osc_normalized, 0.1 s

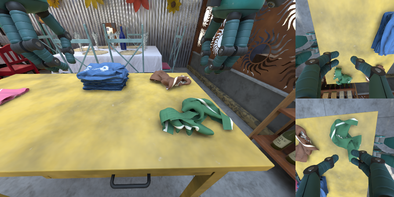R 442 -151 990, 9 1 -100, -100 -1 -9, 30, tips 0 -24 145, 12 23 146, -12 23 147. L 433 196 999, 8 -17 -98, 100 1 8, 28, tips 0 23 145, 12 -22 147, -12 -22 147. Base. Head 0 35. Camera 196 0 1059, 82 0 -57, 0 -100 0

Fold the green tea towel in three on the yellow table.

[-0.007, -0.013, -0.007, 0.000, 0.000, 0.028, 0.45, 0.000, -0.018, 0.000, 0.000, 0.018, 0.000, 0.000, 0.018, 0.000, 0.000, 0.000, 0.000, 0.000, 0.000, 0.000, 0.56, 0.000, 0.000, 0.000, 0.000, 0.000, 0.000, 0.000, 0.000, 0.000, 0.000, 0.000, 0.000, 0.000, 0.000]
